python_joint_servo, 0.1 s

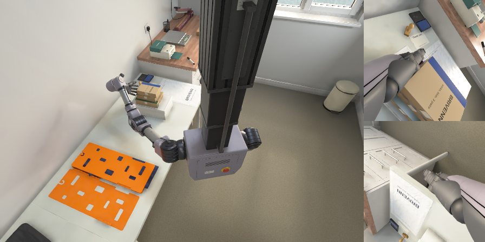R joints 16 -7 135 21 -94 142, 544 -160 169, 74 66 13, 28 -14 -95, 29, tips 55 104 74, 30 143 97, 5 153 102, -20 145 98, -44 122 85. L joints 70 30 58 64 -107 59, 658 372 266, -8 -93 -35, -78 -17 61, 29, tips 55 -104 74, 30 -143 97, 5 -153 102, -20 -145 98, -44 -122 85. Torso joints 435. Base. Camera -548 219 1259, 64 -7 -76, -16 -99 -4
right.servo_j([0.273, -0.117, 2.358, 0.371, -1.641, 2.482])
right.gripper.move(0.029)
right.move_thumb(0.055, 0.104, 0.074)
right.move_index(0.030, 0.143, 0.097)
right.move_middle(0.005, 0.153, 0.102)
right.move_ring(-0.020, 0.145, 0.098)
right.move_little(-0.044, 0.122, 0.085)
left.servo_j([1.222, 0.529, 1.009, 1.121, -1.869, 1.029])
left.gripper.move(0.029)
left.move_thumb(0.055, -0.104, 0.074)
left.move_index(0.030, -0.143, 0.097)
left.move_middle(0.005, -0.153, 0.102)
left.move_ring(-0.020, -0.145, 0.098)
left.move_little(-0.044, -0.122, 0.085)
torso.move(0.435)
base.move(0.000, 0.000, 0.000)

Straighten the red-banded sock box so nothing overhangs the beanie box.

right.servo_j([0.274, -0.117, 2.357, 0.371, -1.640, 2.482])
left.servo_j([1.307, 0.509, 0.937, 1.076, -1.891, 1.020])
left.move_index(0.030, -0.142, 0.098)
left.move_ring(-0.020, -0.144, 0.098)
left.move_little(-0.044, -0.123, 0.083)
